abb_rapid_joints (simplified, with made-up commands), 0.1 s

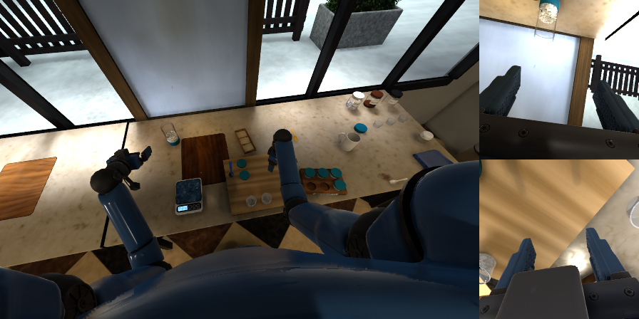R joints 8 18 80 0 -98 -53, 539 -281 91, 0 -1 -100, 71 -71 0, 68. L joints 20 1 123 18 -69 -18, 576 330 312, 85 0 -53, 0 100 0, 94. Torso joints 741. Base. Head -10 57. Camera 99 -13 894, 53 -10 -84, -18 -98 0
T_ROB_R: MoveAbsJ [8.0,17.6,79.8,-0.4,-97.6,-52.9], v10, fine, tool0;
T_ROB_R: g_MoveTo 68.2;
T_ROB_L: MoveAbsJ [20.3,1.0,123.1,18.3,-68.8,-17.6], v10, fine, tool0;
T_ROB_L: g_MoveTo 94.0;
Set_torso [741.4];
Set_base [0.0,0.0,0.0];
Set_head [-10.3,57.4];

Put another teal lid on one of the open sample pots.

T_ROB_R: MoveAbsJ [2.4,20.7,75.0,-0.1,-95.8,-47.3], v300, fine, tool0;
T_ROB_L: MoveAbsJ [20.3,1.0,123.1,18.3,-68.8,-17.7], v10, fine, tool0;
Set_head [-10.3,57.3];
